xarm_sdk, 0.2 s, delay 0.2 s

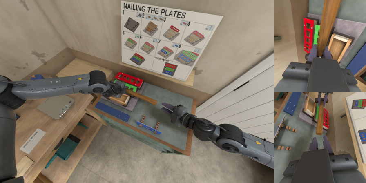R 464 -116 217, 60 65 -47, 62 -1 78, 22. L 581 154 171, 57 -13 -81, -77 25 -59, 24. Base. Head 8 58. Camera 228 9 729, 53 7 -85, 14 -99 0
right.set_servo_cartesian([463.5, -116.4, 217.0, 121.0, -24.2, 123.6])
right.set_gripper_position(201)
left.set_servo_cartesian([580.9, 154.2, 171.5, -144.0, 2.2, -106.1])
left.set_gripper_position(220)
base.move(0.0, 0.0, 0.0)
head.move(8.0, 57.9)

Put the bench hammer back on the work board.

right.set_servo_cartesian([426.7, -114.3, 209.6, 134.9, -36.7, 113.2])
left.set_servo_cartesian([557.9, 113.2, 154.9, -161.8, 3.8, -105.6])
left.set_gripper_position(0)
